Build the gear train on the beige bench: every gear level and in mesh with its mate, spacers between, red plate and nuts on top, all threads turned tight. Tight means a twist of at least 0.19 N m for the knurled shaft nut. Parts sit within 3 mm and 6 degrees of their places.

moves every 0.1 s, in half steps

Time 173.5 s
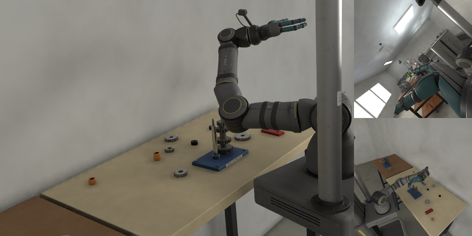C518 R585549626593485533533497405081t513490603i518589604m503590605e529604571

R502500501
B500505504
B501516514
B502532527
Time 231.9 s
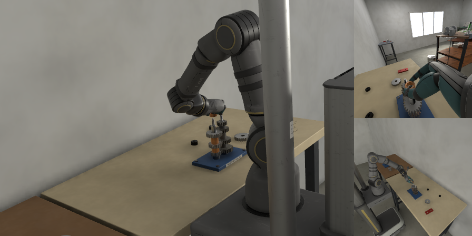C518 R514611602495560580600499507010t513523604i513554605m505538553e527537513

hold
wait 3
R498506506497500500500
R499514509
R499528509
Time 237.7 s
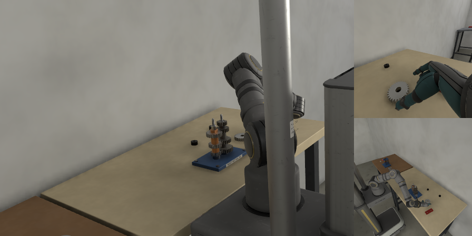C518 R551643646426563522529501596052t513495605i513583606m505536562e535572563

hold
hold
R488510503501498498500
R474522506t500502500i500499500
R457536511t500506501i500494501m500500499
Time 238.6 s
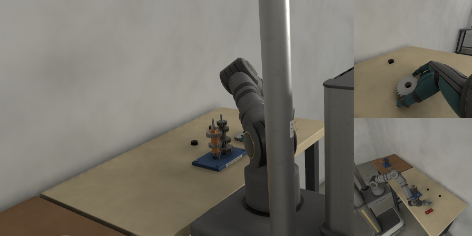C518 R542650649426564522528500596046t513499605i513580606m505536562e532575565

Rt500507501i500493501m500500498
R497500500t500498499i500502499m500501500
Ri500504499m500501501
hold
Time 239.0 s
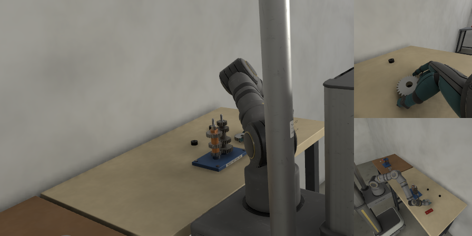C518 R542651649426564522528500596047t513499605i513580606m505537562e531575565

Rm500500501
Rt500506500i500495500
hold
Ri500495500
Rt500505500i500495500
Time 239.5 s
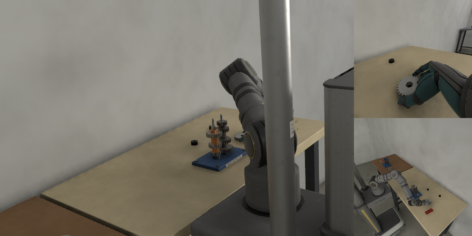C518 R541651649426564522528500596040t513503604i513575605m505537563e531575565

Rt499500500i500495500
Ri500495500
Rt500505500m500500499
Rt501512500i501492500m500500497
Rt501517500i501487500
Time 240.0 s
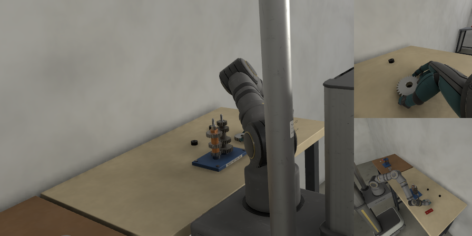C518 R542651649426564522528500596038t513504604i513573605m505537562e531575565

Rt501515500m500500497
Rt501515499i501485499m500500497
hold
R499494502m500500497e491500499
R497484500500502500500
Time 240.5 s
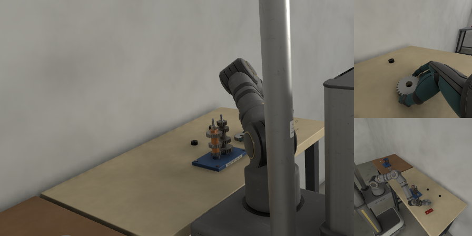C518 R542651649426564522528500596036t513506604i513572605m505537557e531575565

R488452503500510500500
R475410507501524498500m500500498
R460370511501538498500
R448348507500550497500
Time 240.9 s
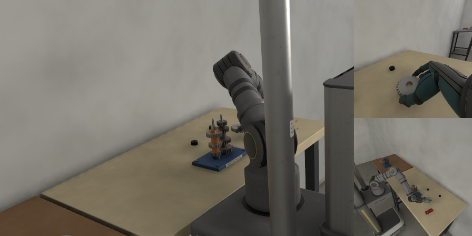C518 R539639650429564529538499593036t512506604i513572605m505537555e526567559

R442344502498556499500t502515499m500501498
R439352493498558499500
R440366484498558499500
R441384472498554499500
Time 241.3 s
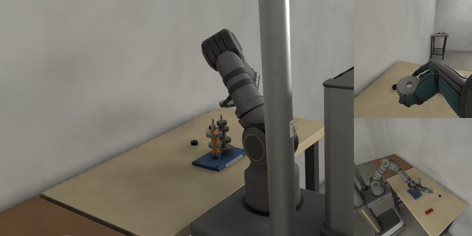C518 R529615650442565549565500576037t513506604i513572605m505538553e520549541

R442400451498554499500
R442416424500552497500
R441440394498552499500e523456396
R446468370498550499500e543462405
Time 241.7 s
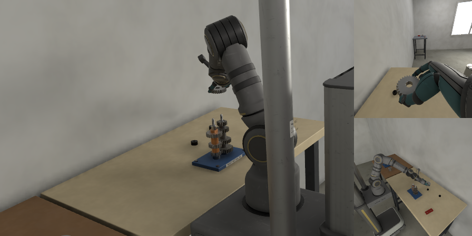C518 R521601640460566564584500554037t513506604i513572605m505538553e522540524

R453498353498552499500
R461520342497554498500
R468540346497558498500
R475552359497562498500
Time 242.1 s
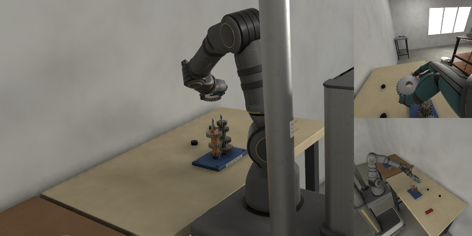C518 R515602616480567572597500526037t513506604i513572605m505538553e531536513

R484554392497554498500
R492548433497538498500
R498534469498522499500
hold
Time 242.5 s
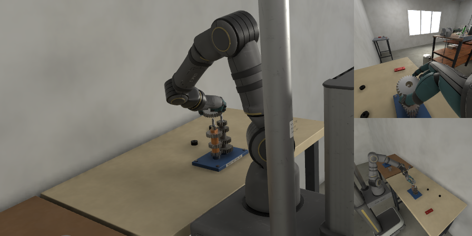C518 R513610602499567574600500502037t513506604i513572605m505538553e524537512

hold
hold
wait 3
R499500502
hold
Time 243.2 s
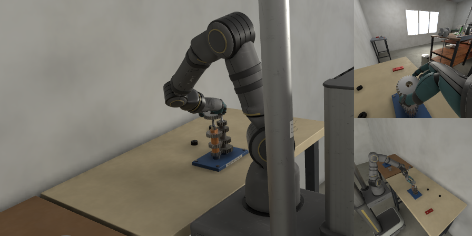C518 R513611602500568574600500500037t513506604i513572605m505538553e523537512

hold
R499500502
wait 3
R499504502496502499500
R499512502490502500500
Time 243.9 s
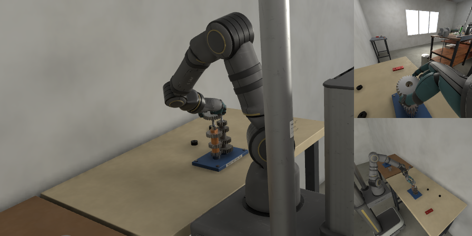C518 R513612602501568573600500499037t513506604i513572605m505538553e522538512

R499526502488502499500
R502538501t503515499i500486499
R502540501
R502536501
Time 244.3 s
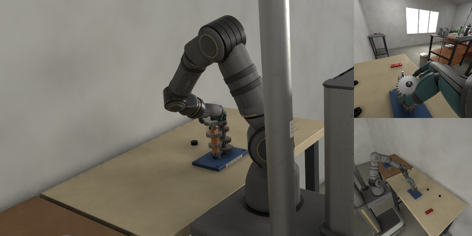C518 R513618602501571570600499499037t514506604i512572605m505538553e518539514

R502530501
R500526500
R500518500t500515499
R500510500
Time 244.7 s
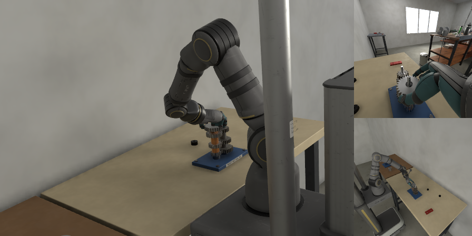C518 R513622602501571570600499499037t514506604i512572605m505538553e514541514

hold
hold
Rt499511500i501489500
R500498500t500504500i500496500
R500494493t500499500i500501500
